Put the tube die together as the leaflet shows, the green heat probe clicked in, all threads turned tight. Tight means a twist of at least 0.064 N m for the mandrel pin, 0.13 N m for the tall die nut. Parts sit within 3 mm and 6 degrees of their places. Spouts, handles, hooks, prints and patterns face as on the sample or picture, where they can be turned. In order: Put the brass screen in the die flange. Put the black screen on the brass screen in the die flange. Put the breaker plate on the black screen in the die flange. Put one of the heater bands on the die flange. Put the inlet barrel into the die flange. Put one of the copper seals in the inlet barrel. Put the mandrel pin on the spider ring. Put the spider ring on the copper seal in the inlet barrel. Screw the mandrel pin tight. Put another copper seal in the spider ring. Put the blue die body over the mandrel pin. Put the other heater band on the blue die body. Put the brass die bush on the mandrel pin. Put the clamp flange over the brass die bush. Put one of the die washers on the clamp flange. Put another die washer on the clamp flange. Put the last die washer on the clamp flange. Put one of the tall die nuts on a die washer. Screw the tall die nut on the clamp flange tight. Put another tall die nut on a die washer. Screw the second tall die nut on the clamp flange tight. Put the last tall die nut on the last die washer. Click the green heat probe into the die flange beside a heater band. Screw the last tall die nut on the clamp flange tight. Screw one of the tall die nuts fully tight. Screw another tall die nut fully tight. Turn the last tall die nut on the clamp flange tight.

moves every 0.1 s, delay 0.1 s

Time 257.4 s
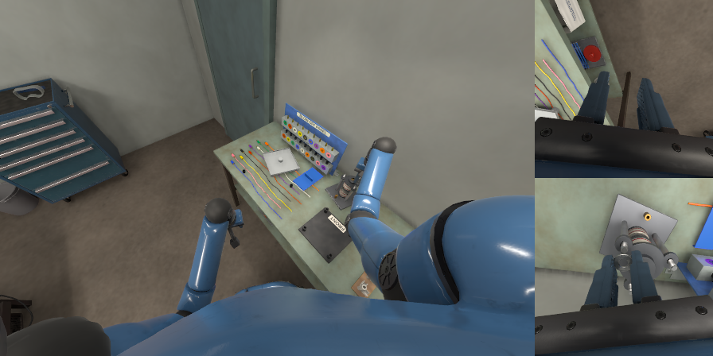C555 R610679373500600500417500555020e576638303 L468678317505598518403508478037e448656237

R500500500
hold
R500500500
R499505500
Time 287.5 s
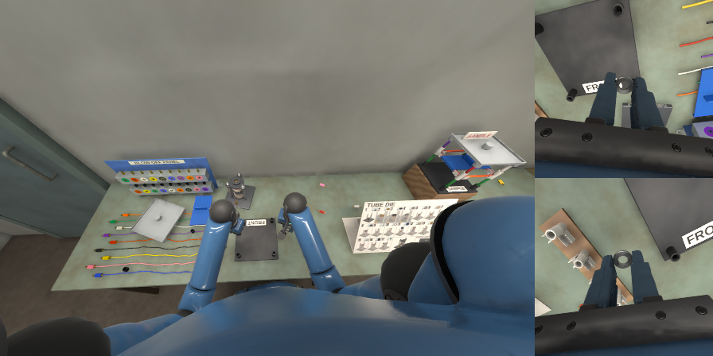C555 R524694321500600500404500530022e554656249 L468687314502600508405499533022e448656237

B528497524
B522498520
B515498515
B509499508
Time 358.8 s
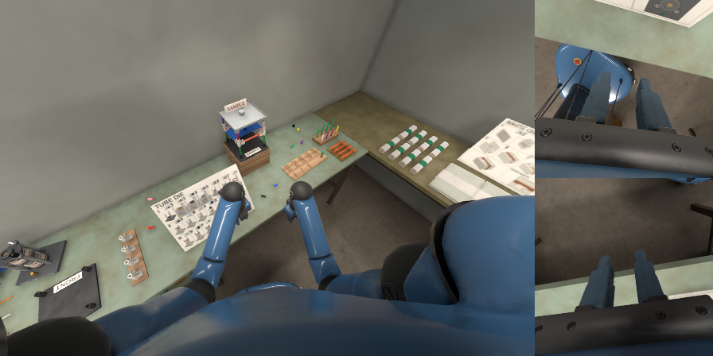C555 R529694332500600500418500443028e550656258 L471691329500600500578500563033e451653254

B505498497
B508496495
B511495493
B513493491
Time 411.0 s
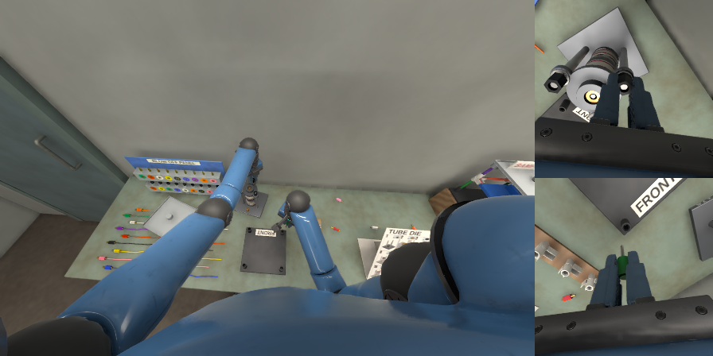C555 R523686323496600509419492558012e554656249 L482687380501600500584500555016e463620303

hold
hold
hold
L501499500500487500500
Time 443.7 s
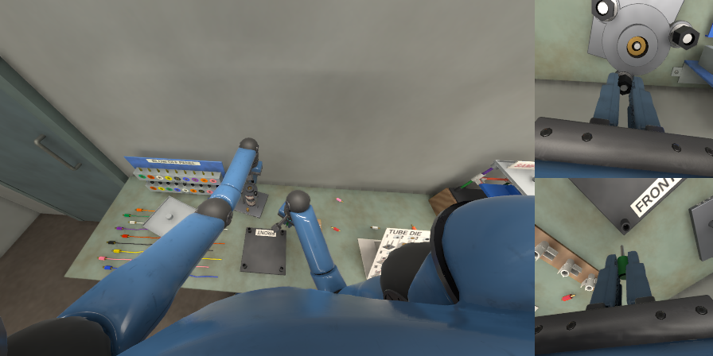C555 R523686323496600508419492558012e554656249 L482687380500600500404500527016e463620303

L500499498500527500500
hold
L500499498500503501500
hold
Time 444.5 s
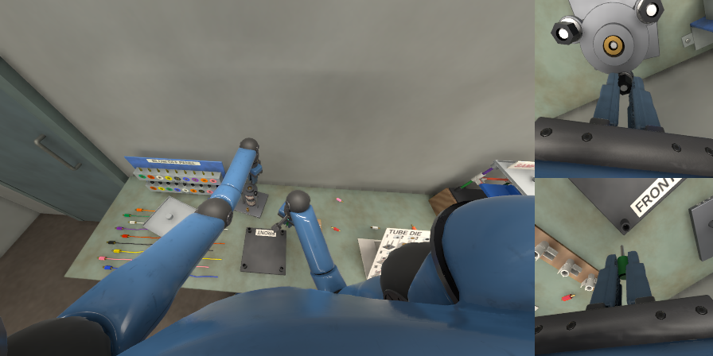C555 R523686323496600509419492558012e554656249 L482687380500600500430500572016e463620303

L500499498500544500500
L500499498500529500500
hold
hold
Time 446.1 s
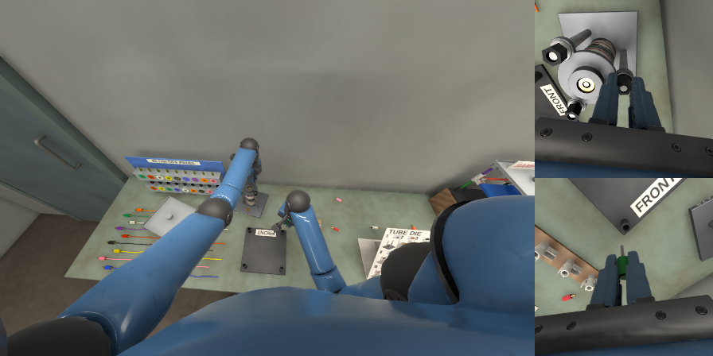C555 R523686323496600509419492558012e554656249 L482687381500600500550500587018e463620303

hold
hold
hold
hold
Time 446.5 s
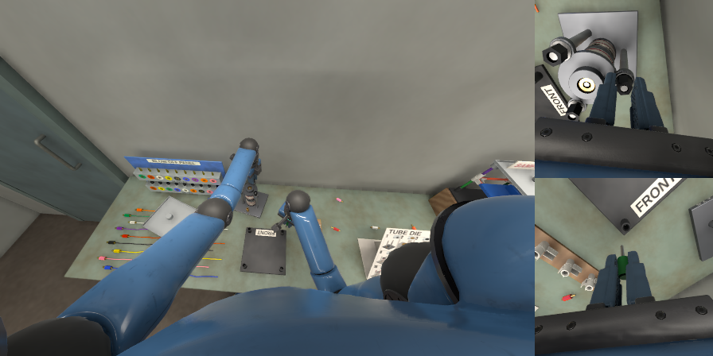C555 R523686323496600509419492558012e554656249 L482688380500600500550500587026e463621303

L501497500
L500491500
L500486500500496500500
L498485499500484500500
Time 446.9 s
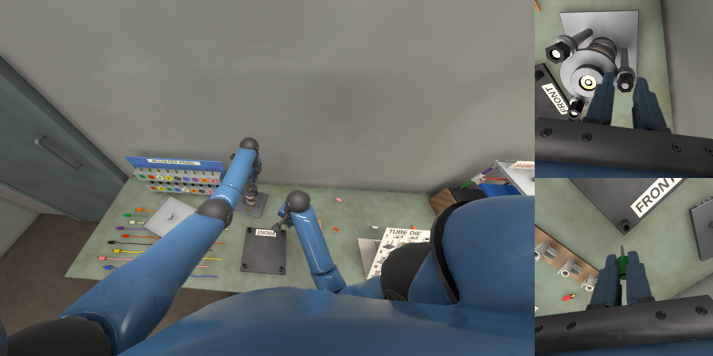C555 R523686323496600509419492558012e554656249 L482686380500600500550500587026e463621303

L497487497500472500500
L495492495500461500500
L494495495500454500500
L494497495500451499500
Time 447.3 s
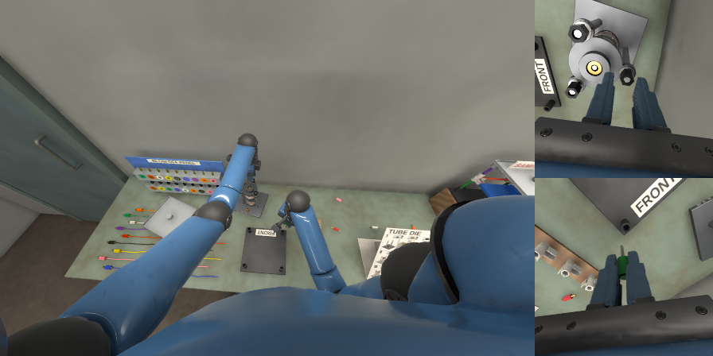C555 R523686324496600509419492558012e554656249 L481681379500600501512499599026e463623301

L494496495500450499500
L494497495500450500500
L494497495500451500500
L494497495500451500500
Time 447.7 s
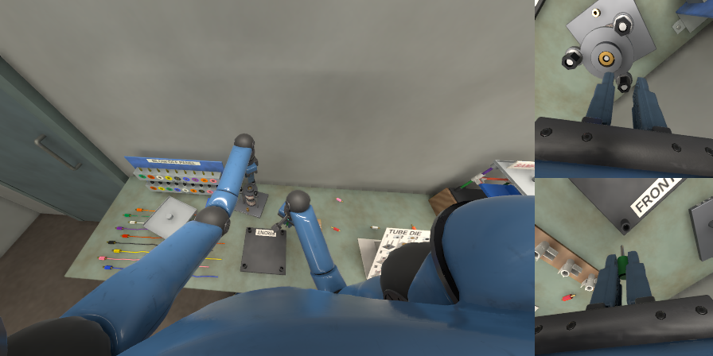C555 R523686323496600509419492558012e554656249 L478679377500600501441499581026e461626299

L494497494500451499500
L494498494500451499500
L494499494500450500500
L494500494499450500500
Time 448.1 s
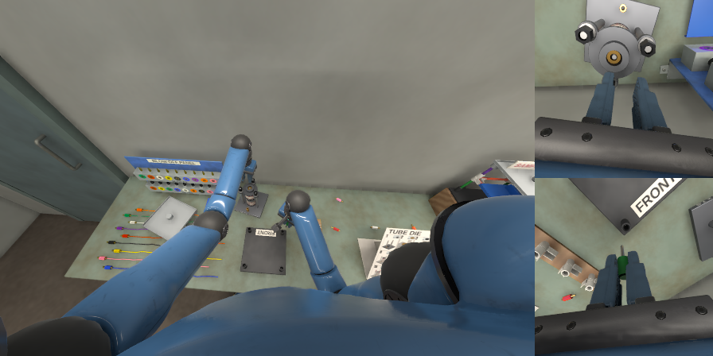C555 R523686324496600509419492558012e554656249 L475678375500600501402500519026e459629296

L494500494499451499500
L494500495500451499500
L494502495500451500500
L494502494500451500500
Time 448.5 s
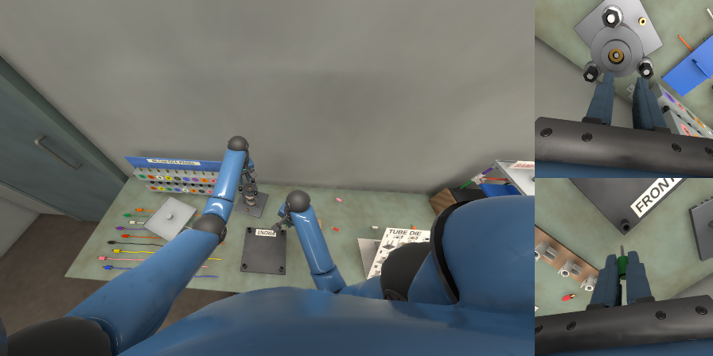C555 R523686323496600509419492558012e554656249 L473678372500600500415501447026e458631294

L494502494500451500500
L494503494500451500500
L494503494500450500500
L494503495500451500500
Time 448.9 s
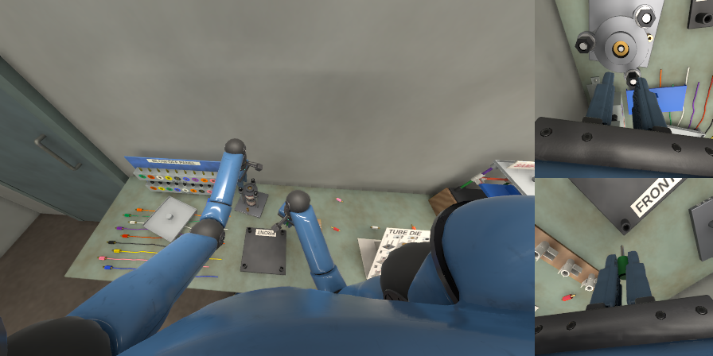C555 R523686324496600509419492558012e554656249 L470679370500600500474500403026e457634292

L494503495500452499500
L495503495500456499500
L496502496500463500500
L497501497499474500500
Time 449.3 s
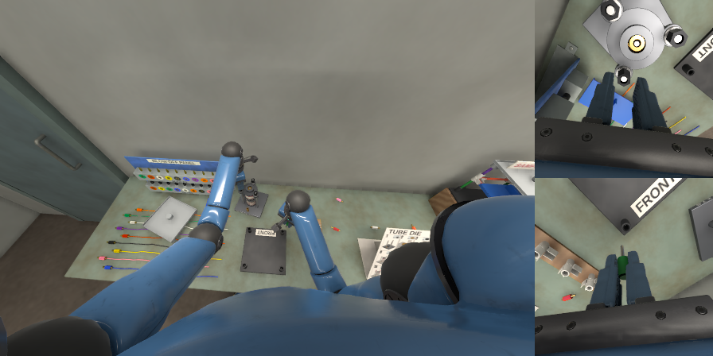C555 R523686323496600509419492558012e554656249 L468681368500600501544500410026e455636289

L498501498500485500500
L499500500500494500500
L500500500
L500499500500500500500
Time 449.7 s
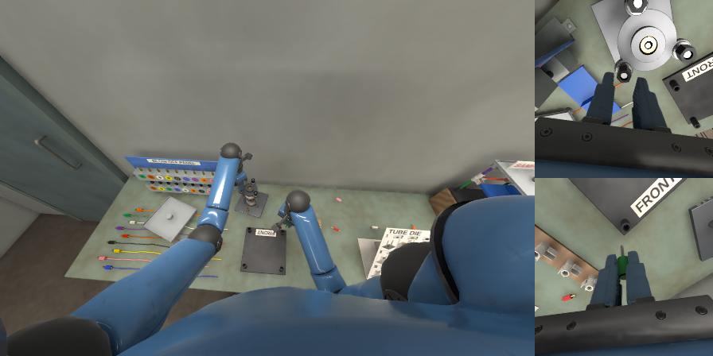C555 R523686324496600509419492558012e554656249 L467681367500600500566500425026e455636289

hold
L501501500500501500500
L501504500500504500500
L500506500500507500500
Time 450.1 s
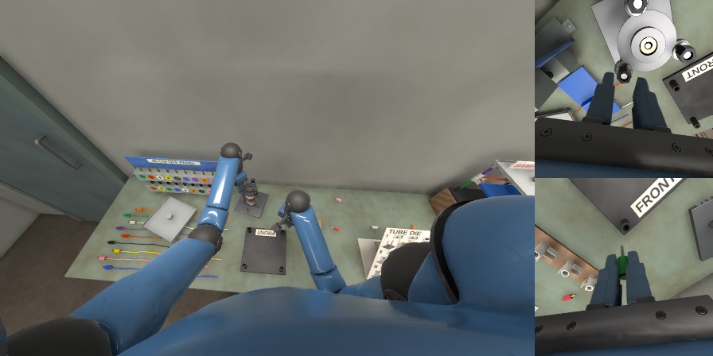C555 R523686324496600509419492558012e554656249 L467682367500600500565500424026e455636289

L500510500500511500500
L501512500500512500500
L501510500500510500500
L500506500500508500500
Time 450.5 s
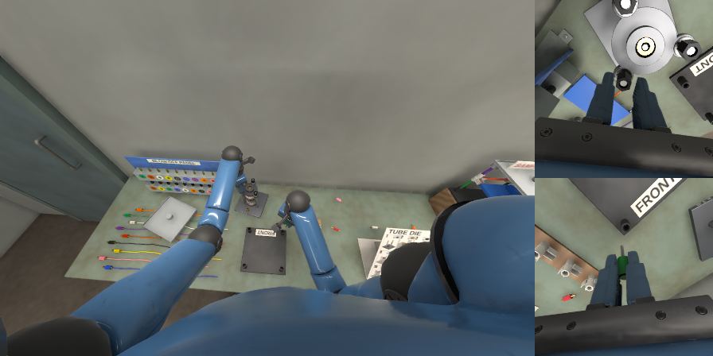C555 R523686323496600509419492558012e554656249 L467686367500600500553500415026e455637289

L500502500
hold
L500500499500500500481
hold
hold
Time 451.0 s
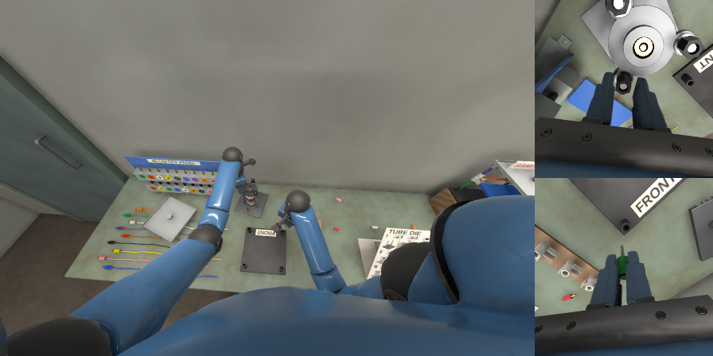C555 R523686324496600509419492558012e554656249 L467687367500600500548500412026e455637288

hold
hold
hold
L501500499500524500500
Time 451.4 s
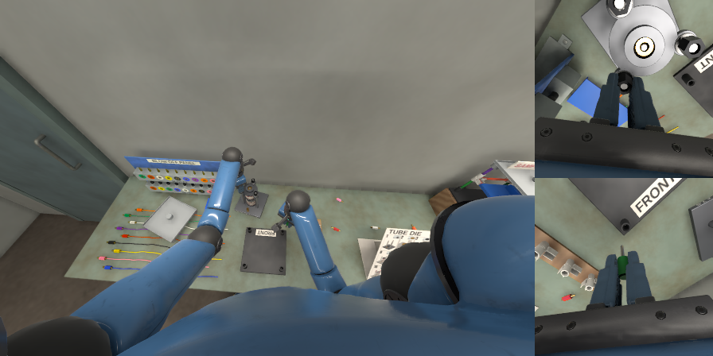C555 R523686323496600509419492558012e554656249 L467687367500600500548500412016e455637288

L501500499500548500500
L501500499500556500500
L501499498500557500500
L501499498500558500500
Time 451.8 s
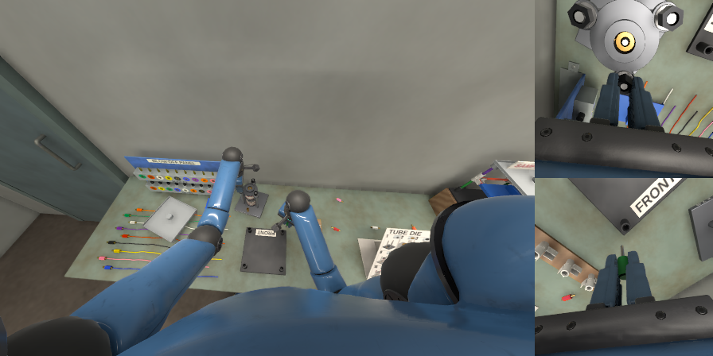C555 R523686323496600509419492558012e554656249 L467687367500600500494500400016e455637288

L501499498500558500500
L501499497500557500500
L500499497500558500500
L500499497500558500500
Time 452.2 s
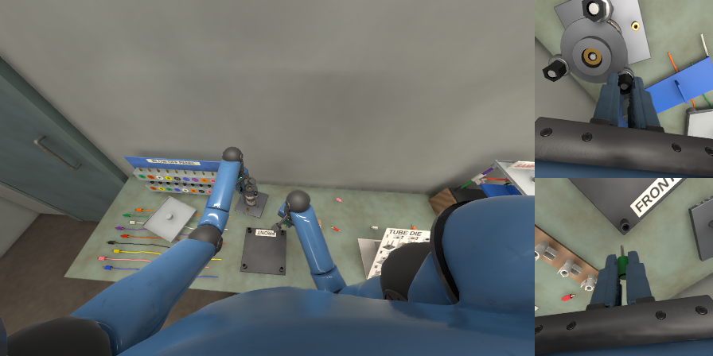C555 R523687323496600508419492558012e554656249 L467687367500600500420500439016e455637288

L500499497499557500500
L500499497499557500500
L499499497500558501500
L499499497500558501500
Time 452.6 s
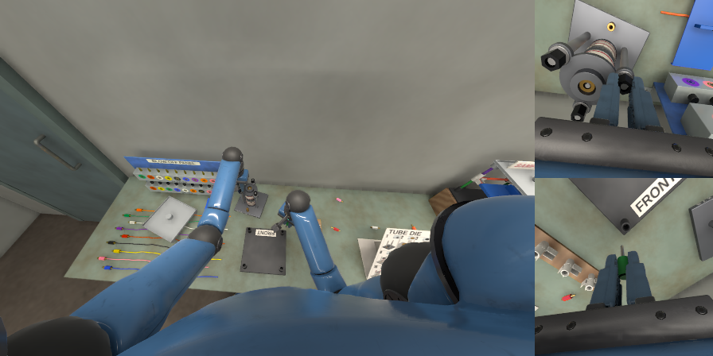C555 R523686323496600509419492558012e554656249 L467687367500600500402500521016e455636288

L499499497499558501500
L499499497499557501500
L498499497500557501500
L498499497500558501500
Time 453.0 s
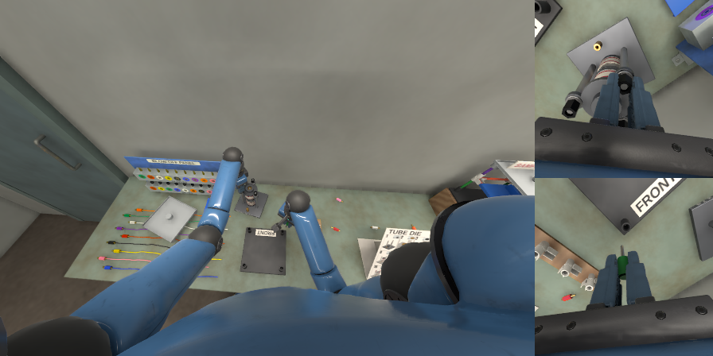C555 R523686323496600509419492558012e554656249 L467687367500600500454500589016e455637288

L498499498500558501500
L498499498500557501500
L498499498500557501500
L498499499500557501500
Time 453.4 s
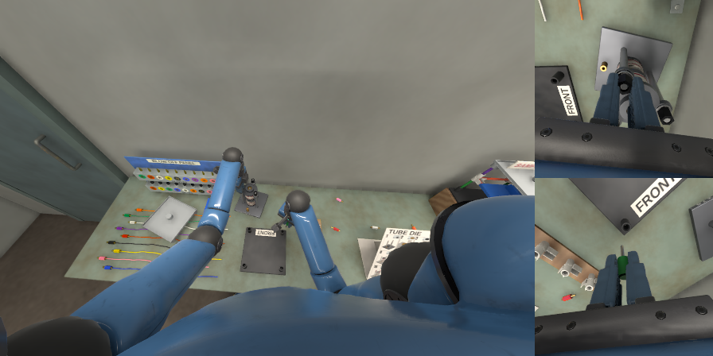C555 R523686323496600509419492558012e554656249 L467687367500600500537500593016e455637288

L498499499500558501500
L498499499500558501500
L498498499500553500500
L499498500500533500500
